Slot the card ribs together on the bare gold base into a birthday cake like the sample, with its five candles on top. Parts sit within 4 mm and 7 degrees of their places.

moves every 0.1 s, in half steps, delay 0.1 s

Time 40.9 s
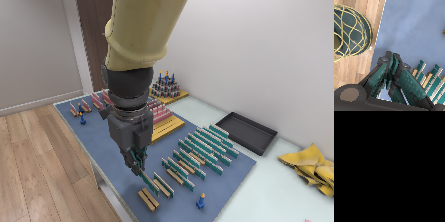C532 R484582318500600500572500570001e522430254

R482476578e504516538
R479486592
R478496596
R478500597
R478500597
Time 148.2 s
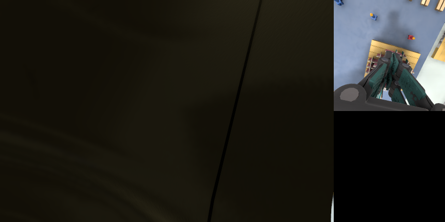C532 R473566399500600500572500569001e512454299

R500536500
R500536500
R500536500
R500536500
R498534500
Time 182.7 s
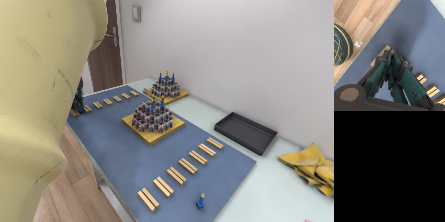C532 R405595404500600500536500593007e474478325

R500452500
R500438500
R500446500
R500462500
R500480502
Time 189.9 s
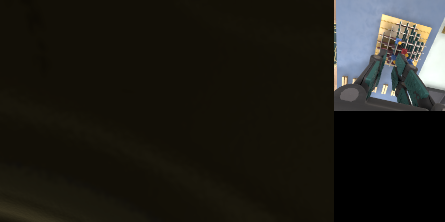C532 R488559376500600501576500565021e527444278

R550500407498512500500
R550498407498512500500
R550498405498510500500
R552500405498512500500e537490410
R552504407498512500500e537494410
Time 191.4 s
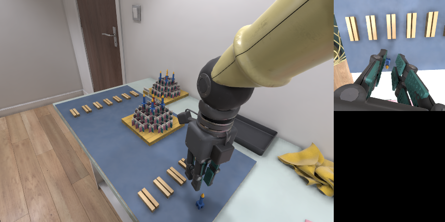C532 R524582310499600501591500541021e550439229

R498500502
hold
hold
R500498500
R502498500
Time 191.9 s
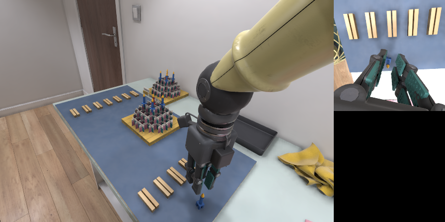C532 R524583309500600500591500541021e550439230

R502498500
hold
hold
R500512500500496500500
R498528498500492500500
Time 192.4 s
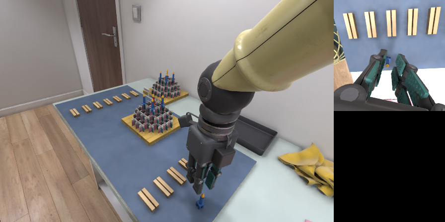C532 R525583309500600500591500541021e550440229

R498546498
R498554498e501512551
R498542500
R500524498
R500508498
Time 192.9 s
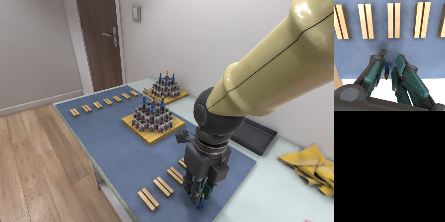C532 R525594309500600499590500544021e550442240

hold
hold
R498500502500500500478
hold
hold
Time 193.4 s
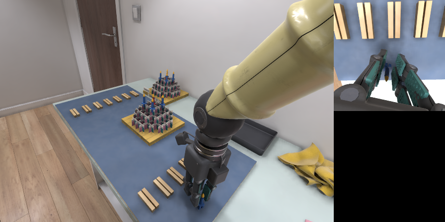C532 R525595309500600500590500544017e550442241

hold
hold
hold
R500492500
R500478500
R500460500
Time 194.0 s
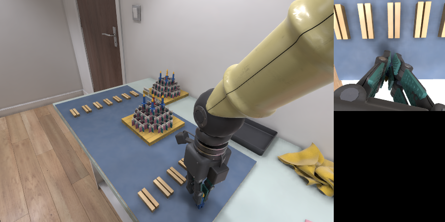C532 R525594309500600500590500544007e550442240

R500444500
R500442500e505494444
R498454500e504498456
R498472502e501498476
R500488502
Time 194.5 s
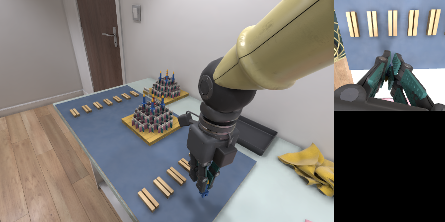C532 R525581309500600500590500544007e551440227

hold
R500500498
hold
R496492507
R491480521500498500500
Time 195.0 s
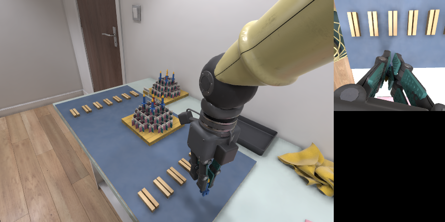C532 R525580309500600500590500544007e551440226

R485464540500496500500
R476446558500494500500
R472434569500494500500
R469430571500492500500e490496524
R471432573500492500500e491498529
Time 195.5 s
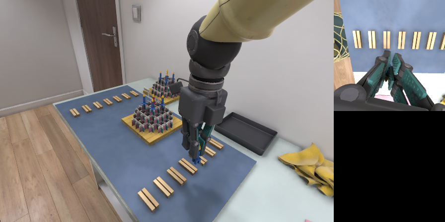C532 R519566323500600500588500548007e548438230

R472436578502492502500
R467450583502492502500
R463466590500492500500
R462482594500492500500
R462494596502490500500e478514585
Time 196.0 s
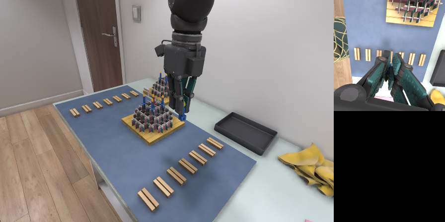C532 R510552346500600499583500555007e542438243

R464500594502490500500e478518585
R464502594502490500500e475520584
R462502596502492500500e471522584
R462502596502492500500e469524581
R462502594502490500500e467528581
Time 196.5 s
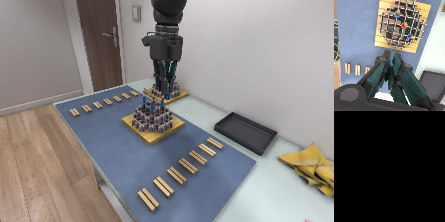C532 R499552372500600499578501562007e535442267

R462502594502490500500e466530578
R465502592502492500500e467532574
R468502587502492500500e466534568
R474510568502494500500e473530555
R484522544502496498500e483524539
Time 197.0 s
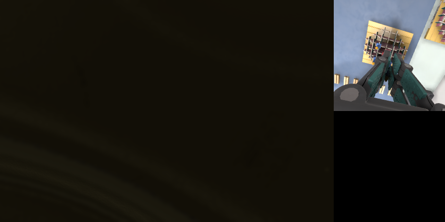C532 R489552397500600499573501569007e525451289

R491540521
R496560507
R500562502
R500546498
R501526496
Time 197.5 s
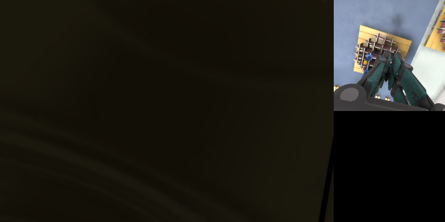C532 R488565401500600500572500570007e522457298

R500508498
hold
R502500500
hold
hold
hold
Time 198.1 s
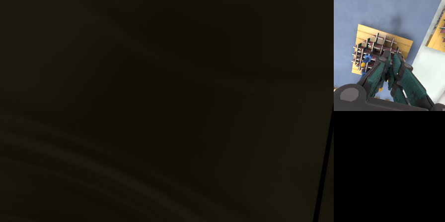C532 R488568401500600500572500570007e522458298

R496498499
hold
R498500502
hold
R498500500
hold
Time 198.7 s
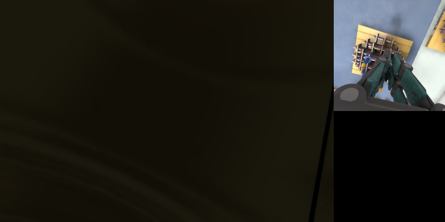C532 R488568401500600500572500570007e522458299

R500504500
R500510502500498500500
R500514502
R500512500
R500514498
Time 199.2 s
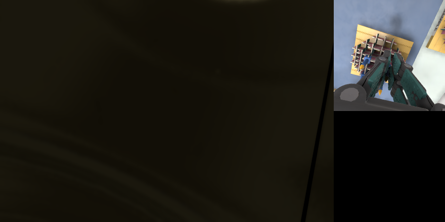C532 R488569401500600500571500570007e522459299

R498518500
R498516500
R500510500
hold
hold
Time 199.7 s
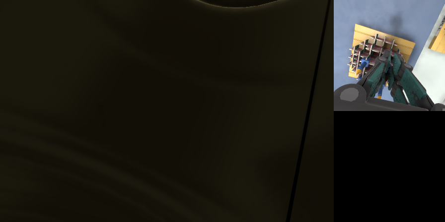C532 R488573401500600500571500570007e522460301

R500502500500500500514
R500502500500500500508
hold
hold
R498498500
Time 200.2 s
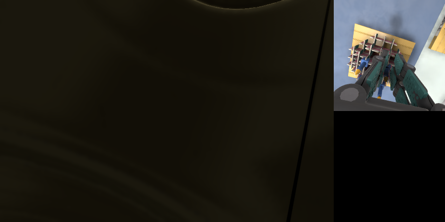C532 R488574401500600500571500570015e522460301

hold
hold
R500488500
R500472500
R500450500e506486483
R500432498500500500531e507482477
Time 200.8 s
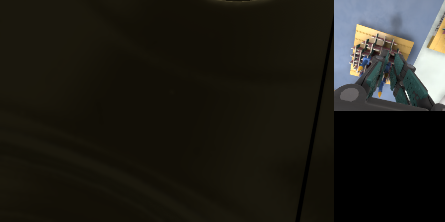C532 R488569401500600500571500570015e522459300

R508420492
R517414481500500500540
R530424466500500500540
R546440453500500500540
R553458447498500500540
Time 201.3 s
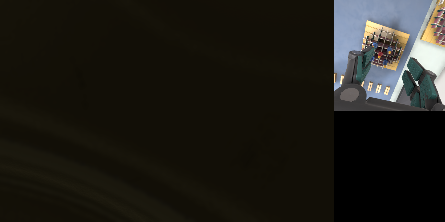C532 R493548396500600501571499570081e525451289

R551472446498500500519e544484444
R538486457
R529494472
R513498487
R503500497
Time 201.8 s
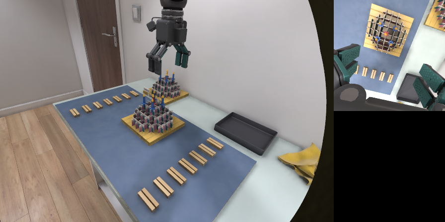C532 R504543385500600500571500570112e535447275

R500500500
hold
hold
hold
hold
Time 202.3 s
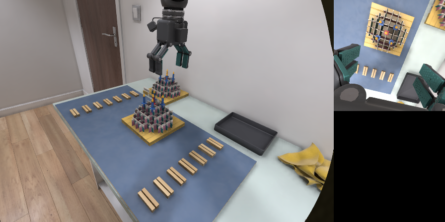C532 R504543384500600500571500570112e535447275

hold
hold
hold
hold
hold
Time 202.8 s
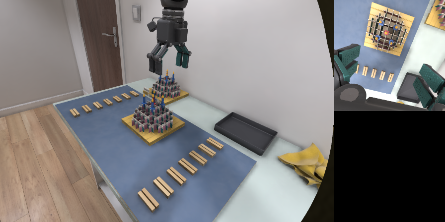C532 R504543384500600500571500570112e535447275

done
